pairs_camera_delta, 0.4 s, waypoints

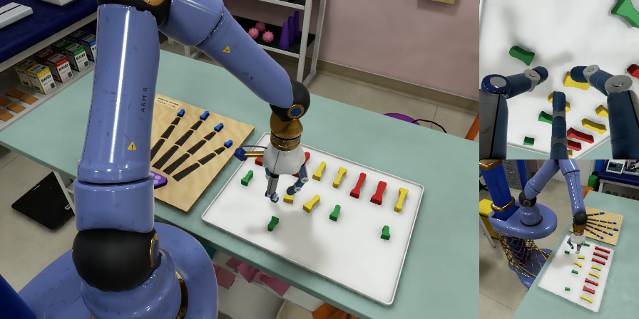R 91 69 884, 0 71 71, 49 -62 62, 31, tips 0 -24 147, 21 12 147, -20 12 147. Base. Camera 741, -1 -71 -71

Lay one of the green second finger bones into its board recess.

position x=+113 y=+30 z=-17 rotation rx=+0.0 ry=+0.4 rz=-0.3 grip=+1 thumb thumb_x=+0 thumb_y=-1 thumb_z=+1 index index_x=+0 index_y=+0 index_z=+0 middle middle_x=+0 middle_y=+0 middle_z=+0 | base forward=+0 left=+0 turn_left=+0.0
